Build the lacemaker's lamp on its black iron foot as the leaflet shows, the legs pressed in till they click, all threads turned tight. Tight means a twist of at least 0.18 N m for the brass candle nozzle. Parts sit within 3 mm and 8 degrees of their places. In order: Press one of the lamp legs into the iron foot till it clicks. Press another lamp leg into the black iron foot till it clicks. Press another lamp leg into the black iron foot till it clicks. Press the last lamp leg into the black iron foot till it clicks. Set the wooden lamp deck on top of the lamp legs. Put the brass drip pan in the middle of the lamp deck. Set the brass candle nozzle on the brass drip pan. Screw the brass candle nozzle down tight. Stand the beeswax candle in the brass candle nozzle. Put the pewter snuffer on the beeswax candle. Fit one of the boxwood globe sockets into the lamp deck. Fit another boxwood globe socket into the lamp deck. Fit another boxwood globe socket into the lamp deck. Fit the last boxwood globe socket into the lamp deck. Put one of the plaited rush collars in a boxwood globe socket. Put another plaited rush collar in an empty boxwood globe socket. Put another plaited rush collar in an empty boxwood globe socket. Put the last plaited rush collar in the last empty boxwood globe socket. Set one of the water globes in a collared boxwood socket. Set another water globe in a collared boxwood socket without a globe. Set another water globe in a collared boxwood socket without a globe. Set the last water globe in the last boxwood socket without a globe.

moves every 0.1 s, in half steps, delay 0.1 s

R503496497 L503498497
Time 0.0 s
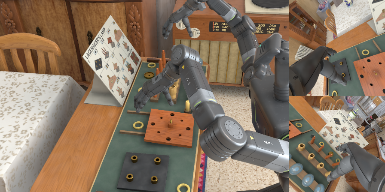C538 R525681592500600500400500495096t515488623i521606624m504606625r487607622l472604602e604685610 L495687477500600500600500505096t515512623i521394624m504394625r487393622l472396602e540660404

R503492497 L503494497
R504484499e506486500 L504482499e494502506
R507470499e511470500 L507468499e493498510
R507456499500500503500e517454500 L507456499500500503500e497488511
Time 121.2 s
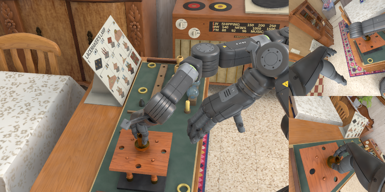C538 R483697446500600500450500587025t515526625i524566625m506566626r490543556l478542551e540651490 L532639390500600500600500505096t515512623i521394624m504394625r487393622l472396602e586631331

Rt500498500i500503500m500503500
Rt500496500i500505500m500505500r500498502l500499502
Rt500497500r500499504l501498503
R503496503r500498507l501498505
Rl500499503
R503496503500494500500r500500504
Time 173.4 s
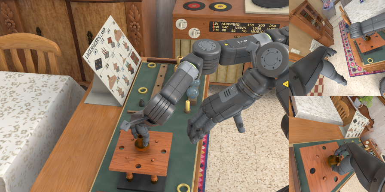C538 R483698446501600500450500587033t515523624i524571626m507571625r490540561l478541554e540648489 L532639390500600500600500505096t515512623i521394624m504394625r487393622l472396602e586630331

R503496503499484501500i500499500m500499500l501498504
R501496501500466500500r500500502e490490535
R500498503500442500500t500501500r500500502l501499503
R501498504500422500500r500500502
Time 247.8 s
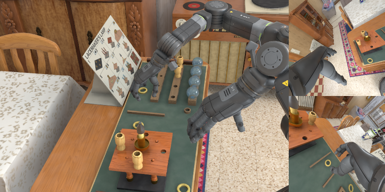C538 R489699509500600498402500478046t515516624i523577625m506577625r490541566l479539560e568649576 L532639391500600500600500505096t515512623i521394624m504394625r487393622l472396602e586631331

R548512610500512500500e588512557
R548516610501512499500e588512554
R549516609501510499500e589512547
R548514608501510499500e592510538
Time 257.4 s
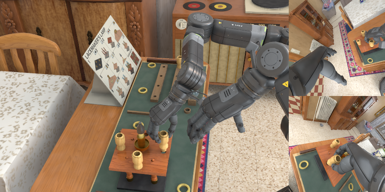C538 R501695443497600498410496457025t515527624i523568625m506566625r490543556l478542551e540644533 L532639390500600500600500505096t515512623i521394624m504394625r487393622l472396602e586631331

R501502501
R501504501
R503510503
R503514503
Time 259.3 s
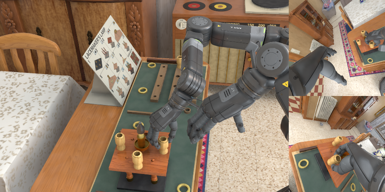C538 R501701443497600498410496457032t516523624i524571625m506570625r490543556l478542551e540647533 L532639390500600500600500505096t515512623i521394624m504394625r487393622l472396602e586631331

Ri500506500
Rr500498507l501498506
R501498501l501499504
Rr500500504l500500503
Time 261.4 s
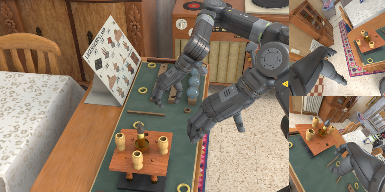C538 R509692488497600498403496474044t515517624i524576625m506577625r490541566l478539560e562644571 L532639390500600500600500505096t515512623i521394624m504394625r487393622l472396602e586631331

R521516617501512499500e588516574
R522516616501512499500e592520567
R520516616501514499500e593516557
R521518617501514499500
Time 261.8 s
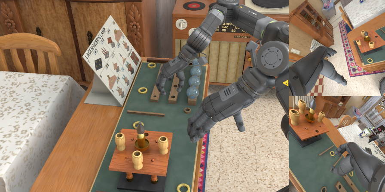C538 R512695511497600499402497482044t515517624i524576625m506577625r490541566l478539560e580647584 L532639391500600500600500505096t515512623i521394624m504394625r487393622l472396602e586631331

R520516616501512499500
R520516616501512499500
R520518616501514499500
R521518617500514500500
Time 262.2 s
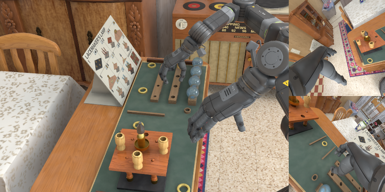C538 R516699534498600500400498491044t515517624i524576625m506577625r490541566l478539560e599652591 L532638391500600500600500505096t515512623i521394624m504394625r487393622l472396602e586632331

R521518615500514500500
R520516616500512500500
R520516616501512499500
R520516616501512499500
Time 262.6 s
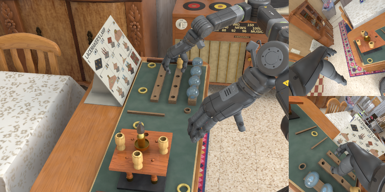C538 R520702557498600500400498500044t515517624i524576625m506577625r490541566l478539560e615654594 L532638391500600500600500505096t515512623i521394624m504394625r487393622l472396602e586632331

R518518615501514499500
R520518616501514499500
R518518615500514500500
R518516615500514500500e534506497 Le500498500
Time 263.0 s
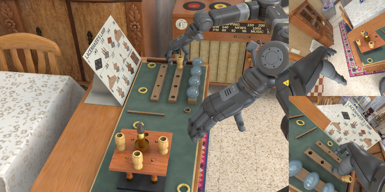C538 R524706580499600500400499509044t515517624i524576625m506577625r490541566l478539560e625655594 L532638391500600500600500505096t515512623i521394624m504394625r487393622l472396602e586632331

R518516615501512499500e525506497
R520516613501512499500e517506497
R518520609501512499500e510502499
R517522599500512500500e503502500
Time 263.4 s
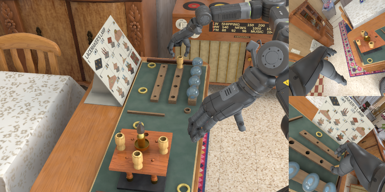C538 R528710603500600500401500517044t515517624i524576625m506577625r490541566l478539560e629656593 L532638391500600500600500505096t515512623i521394624m504394625r487393622l472396602e586631331

R511528576503510500500
R507536541
R501530513
hold
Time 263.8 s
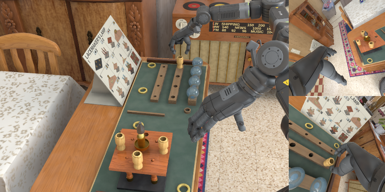C538 R529717613500600501402500521044t515517624i524576625m506577625r490541566l478539560e628655593 L532638391500600500600500505096t515512623i521394624m504394625r487393622l472396602e586632331

R499502499500500500500
hold
hold
hold
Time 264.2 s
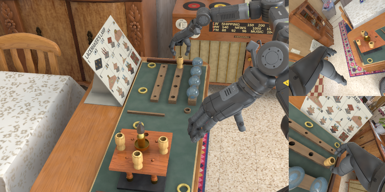C538 R529717614500600500402500521044t515517624i524576625m506577625r490541566l478539560e628655593 L532638391500600500600500505096t515512623i521394624m504394625r487393622l472396602e586632331

hold
R497496494
R496496493
hold
R499498496
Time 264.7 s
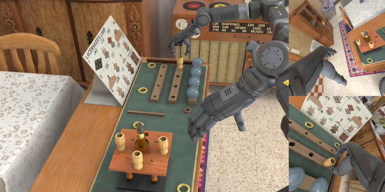C538 R529717613500600500402500521044t515517624i524576625m506577625r490541566l478539560e628655593 L532638391500600500600500505096t515512623i521394624m504394625r487393622l472396602e586632331

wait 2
R500500497
R500510497
R500524497
R499532499
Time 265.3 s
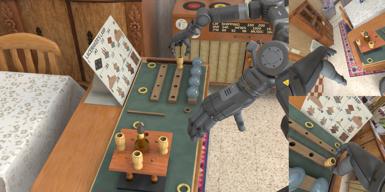C538 R529718613500600500402500521044t515517624i524576625m506577625r490541566l478539560e628655593 L533638391500600500600500505096t515512623i521394624m504394625r487393622l472396602e586632331

R499534499
R499530499
R499526499
R499514499
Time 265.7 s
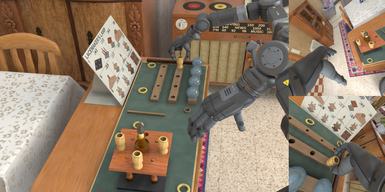C538 R529725613500600500402500521044t515517624i524576625m506577625r490541566l478539560e626655594 L532638391500600500600500505096t515512623i521394624m504394625r487393622l472396602e586632331

hold
hold
hold
Rt500505500i500495500m500495500
hold
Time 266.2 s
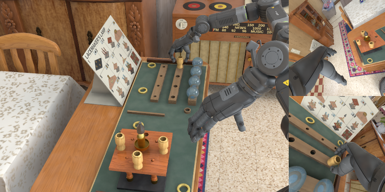C538 R529727613500600500402500521043t516518624i524576625m506576625r490541566l478539560e625655594 L532638391500600500600500505096t515512623i521394624m504394625r487393622l472396602e586632331

Ri500495500m500495500
Rt499504500i500495500m500495500
Ri500495500m500495500
Rt500503500i500495500m500495500
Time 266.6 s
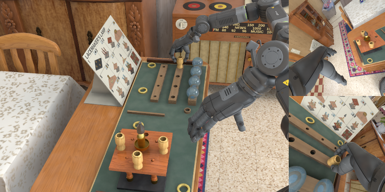C538 R529727613500600500402500521031t515523624i524569625m506569625r490541566l478539560e625655594 L532638391500600500600500505096t515512623i521394624m504394625r487393622l472396602e586632331

Rt500504500i500495500m500495500
Rt500499500i500499500m500495500
Rt500504499i500498499m500499499r500500499
Rt501510498i499496499m500498498r500500497l501501498
Rt501515497i499494499m500497498
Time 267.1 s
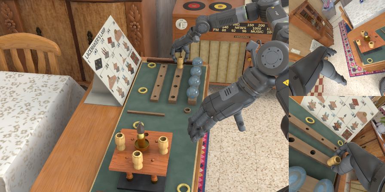C538 R529727613500600500402500521028t515524624i524566625m506566625r490541565l479539559e625655594 L532638391500600500600500505096t515512623i521394624m504394625r487393622l472396602e586632331

Rt501513497m500495498r500500497l501501497
Rt501513497i499492498m500493498r500500497l501500497
hold
Rr500500497l500500498
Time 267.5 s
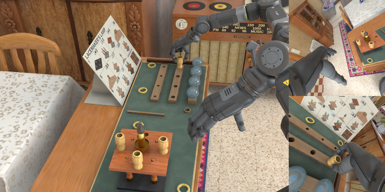C538 R529727613500600500402500521026t515525624i524566626m506566625r490541561l479539555e625655594 L532638391500600500600500505096t515512623i521394624m504394625r487393622l472396602e586632331

Rr500500497l500500498
hold
R500494497r500501497l500501498
R499478496
R497460489
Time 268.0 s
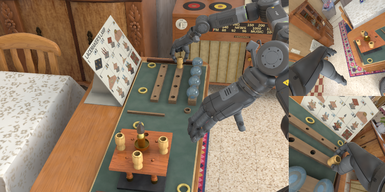C538 R529726613500600500402500521026t515525624i524566626m506566625r490541558l479540553e626655594 L532638391500600500600500505096t515512623i521394624m504394625r487393622l472396602e586632331

R489454458r500501498l500501498
R480462424
R471470397
R465474385
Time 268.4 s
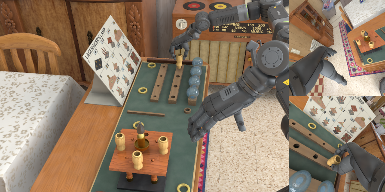C538 R526719603500600501402500521026t515525624i524566626m506566625r490542556l478541551e626654594 L533638391500600500600500505096t515512623i521394624m504394625r487393622l472396602e586632331

R465474383
R465474380497500500500
R465474380
R465476380
